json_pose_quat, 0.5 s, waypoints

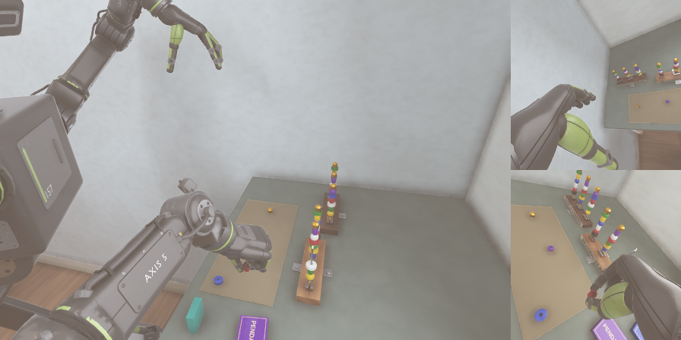R 465 -196 93, -4 17 -98, 99 17 -1, 2, tips 15 35 125, 16 59 126, 7 44 70, -10 41 62, -21 40 56. L 425 140 439, 0 0 -100, -100 0 0, 96, tips 15 12 123, 21 -106 124, 4 -106 125, -13 -107 122, -28 -104 102. Base. Camera 393 -632 544, 19 86 -47, 97 -24 -4
{"right": {"position": [0.465, -0.196, 0.093], "rotation": [0.070, -0.642, -0.762, -0.054], "gripper": 0.002, "thumb": [0.015, 0.035, 0.125], "index": [0.016, 0.059, 0.126], "middle": [0.007, 0.044, 0.070], "ring": [-0.010, 0.041, 0.062], "little": [-0.021, 0.040, 0.056]}, "left": {"position": [0.425, 0.140, 0.439], "rotation": [0.000, 0.707, -0.707, -0.001], "gripper": 0.096, "thumb": [0.015, 0.012, 0.123], "index": [0.021, -0.106, 0.124], "middle": [0.004, -0.106, 0.125], "ring": [-0.013, -0.107, 0.122], "little": [-0.028, -0.104, 0.102]}, "base": [0.000, 0.000, 0.000]}

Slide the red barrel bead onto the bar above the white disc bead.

{"right": {"position": [0.595, -0.224, 0.170], "gripper": 0.000, "thumb": [0.015, 0.039, 0.124], "index": [0.016, 0.055, 0.125], "middle": [0.007, 0.044, 0.069], "little": [-0.021, 0.040, 0.055]}, "left": {"position": [0.425, 0.141, 0.438], "rotation": [0.001, 0.708, -0.707, 0.000]}}
